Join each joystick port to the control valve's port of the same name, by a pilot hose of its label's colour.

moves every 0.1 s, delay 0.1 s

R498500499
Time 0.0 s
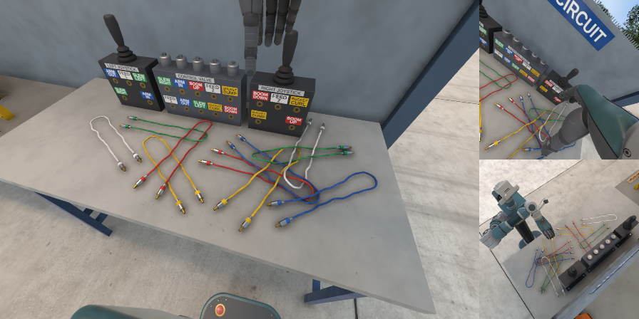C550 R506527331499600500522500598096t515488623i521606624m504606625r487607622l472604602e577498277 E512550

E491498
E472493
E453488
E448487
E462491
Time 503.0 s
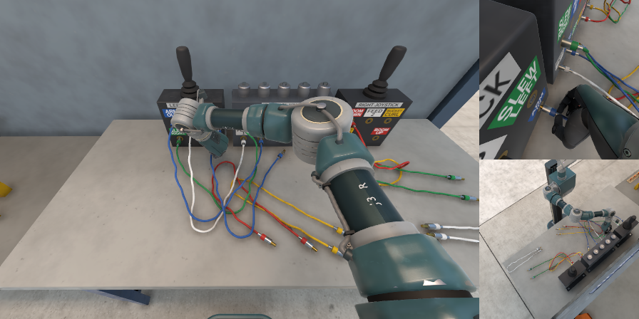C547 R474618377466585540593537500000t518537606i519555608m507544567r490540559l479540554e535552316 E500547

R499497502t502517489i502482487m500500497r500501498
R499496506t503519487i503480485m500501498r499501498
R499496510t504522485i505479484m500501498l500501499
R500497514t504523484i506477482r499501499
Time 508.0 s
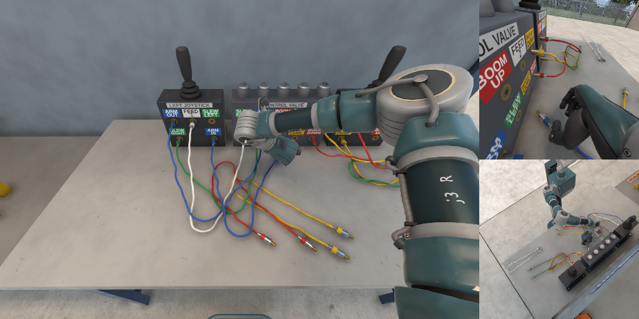C547 R537616368512588546596502472014t518526607i517567608m506543574r490540566l479539560e566537311 E500547

R501523517
R500524513
R500520507
R499514503
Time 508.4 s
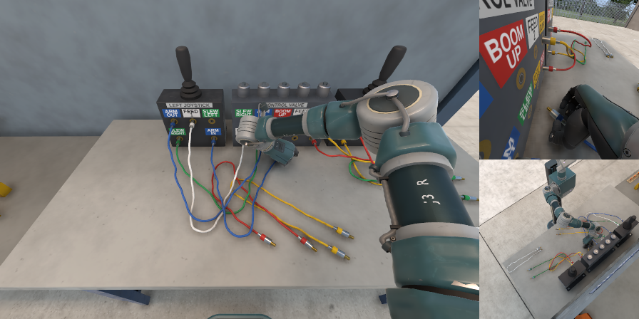C547 R538625374512588545596501472014t518526607i517567608m506543574r490540566l479539560e562544313 E500547

R499508500
R499504499
hold
hold
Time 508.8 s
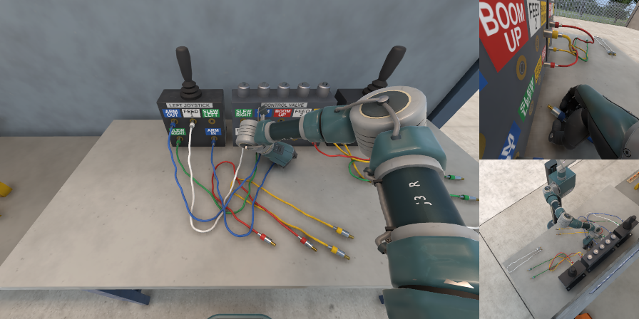C547 R538628375512588546596501473014t518526606i517567607m506544574r490540566l479539560e561546314 E500547

R499500499t499504500i500496501
R500497499
Rt500504500i501496500
Ri501495500
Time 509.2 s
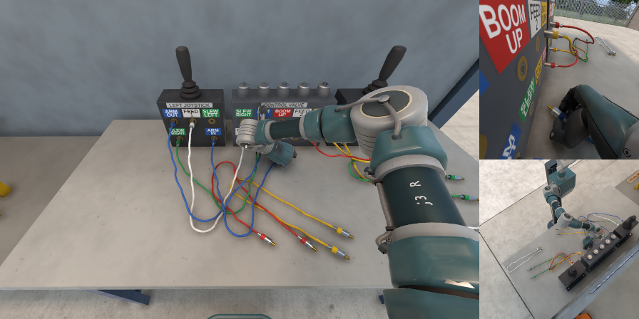C547 R538628375512588546596501473009t517530606i518564608m506544574r490540566l479539560e561546314 E500547

Rt501502500i501495500
Rt500502500i500495500
R499499499t500503498i500495497
Rt502515492i503486491m500500498r500501498l500500498
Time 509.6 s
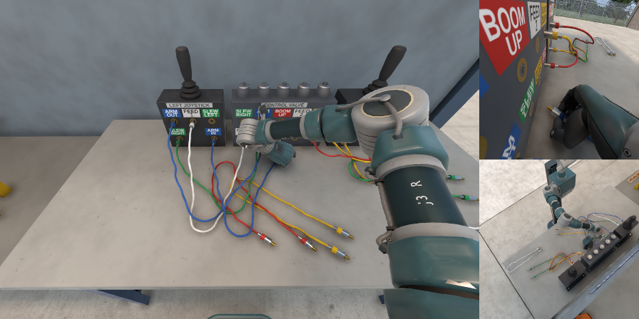C547 R538627375512588546596502473006t518531607i518560608m506544574r490540566l479539560e561546314 E500547

R499499499t503525484i505478483m500500497r500500497l501500497
R499496498t504527483i504476481m500500497
R500493497t505527483i501475480m500500497r500500497l501501497
R501487495i504474480m500500497r500500497
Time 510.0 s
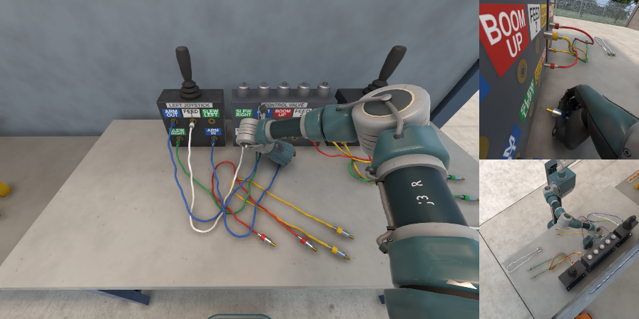C547 R538627375512588546596502473001t516535604i520558607m506544571r490540563l479539557e561546313 E500547

R500482494i505474481m500500497l500500498
R498476491m500500497r500500497l500500498
R496472488500500501500
R492467485501497505500i506473480m500500497r500501497l500501498
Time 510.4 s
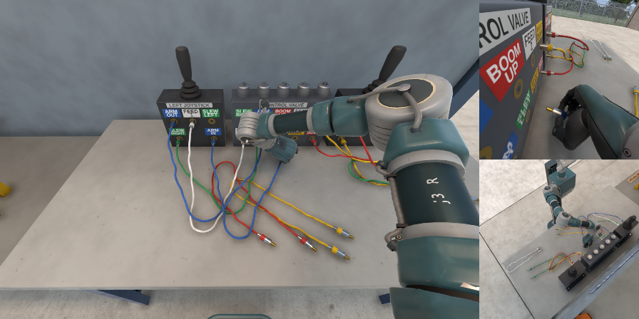C547 R538619372511588546596502473001t516536605i519559607m506544567r490540560l479540554e564541312 E500547

R488464483502493509500
R484463484503489513500i506473479m500500497l500501498
R479465487503487516500m500501498r499501498
R473472494502486517500e523488485
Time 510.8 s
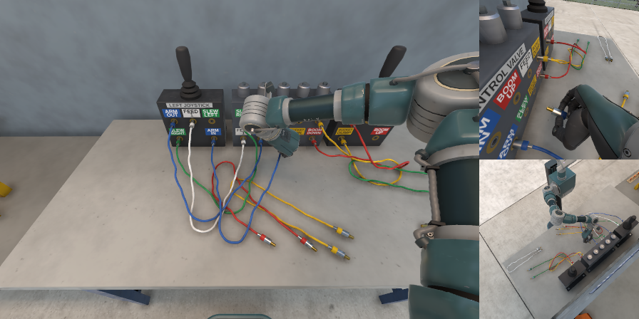C547 R532604366493587549597517484001t516536605i518559608m506544564r490541557l479541552e573532307 E500547

R470481503501487517500e514495491
R473491513500491512500t506525483m500501499r500502499l500501499
R480497519500495506500
R487502517
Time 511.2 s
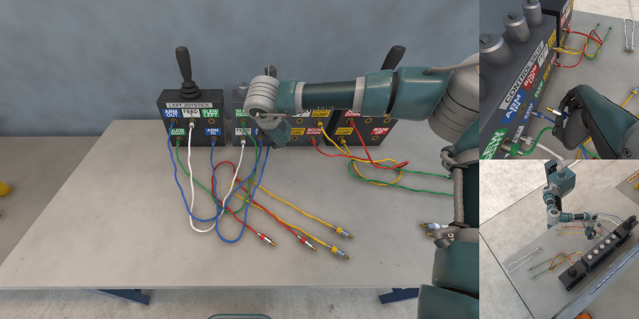C547 R520597369468582547593536499001t517536605i518559608m506545563r490542556l478542551e578529303 E500547

R494504511
R498502505
hold
hold
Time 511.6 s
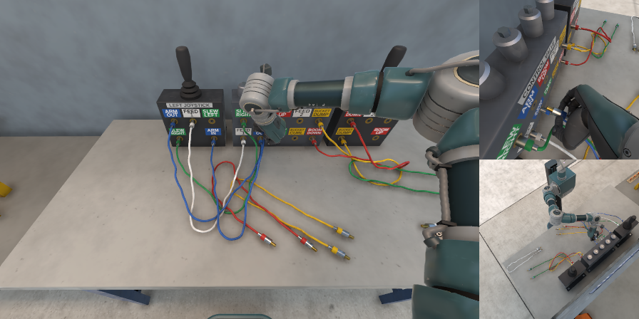C547 R518598373467582547593537500001t517536605i518559608m506545562r490543556l478542551e575530305 E500547

hold
R499500503499499501500
R498500507497497501500
R498501509496497500500
